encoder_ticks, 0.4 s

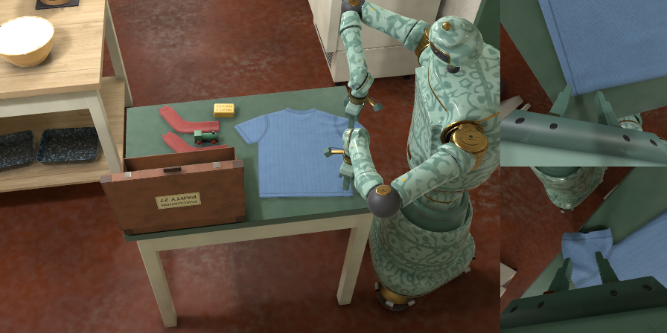R joints 113 37 -120 136 -123 81 -78, 342 -148 47, 0 -2 -100, 45 89 -1, 43. L joints 98 39 -103 126 109 -96 91, 389 135 45, 0 1 -100, -44 -90 0, 43. Torso joints 252. Base. Camera 687 1314 1542, 2 -64 -77, -100 -1 -2
3338,2471,681,3597,647,2968,1163,43,3168,2490,880,3478,3283,958,3079,43,252,0,0,2048

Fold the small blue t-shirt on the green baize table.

3316,2482,707,3603,627,2999,1319,40,3156,2498,896,3477,3287,943,2911,40,252,0,0,2048
